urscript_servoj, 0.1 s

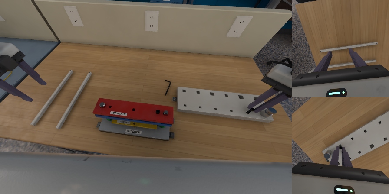R joints 103 85 -104 114 91 -89 -105, 368 -418 62, 0 0 -100, 72 70 0, 12. L joints 119 81 -117 102 -85 91 -76, 400 461 88, 0 0 -100, 99 -10 0, 73. Torso joints 343. Camera 141 2 450, 56 2 -83, 4 -100 0
servoj([1.8024, 1.4817, -1.8070, 1.9978, 1.5876, -1.5574, -1.8296]) # right
rq_move(231) # right
servoj([2.0740, 1.4169, -2.0394, 1.7809, -1.4910, 1.5835, -1.3290]) # left
rq_move(110) # left
set_torso([0.343])

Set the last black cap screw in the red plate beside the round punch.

servoj([1.8385, 1.4518, -1.7546, 2.0300, 1.6366, -1.6331, -1.7658]) # right
rq_move(255) # right
servoj([2.0736, 1.4169, -2.0396, 1.7801, -1.4910, 1.5830, -1.3297]) # left
